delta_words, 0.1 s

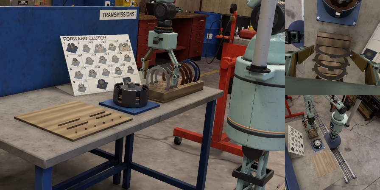R 119 459 1950, 1 100 0, -81 1 58, 156. Camera 535, 2 27 96, 100 -8 0

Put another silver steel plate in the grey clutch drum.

R down 3 tipaway 0
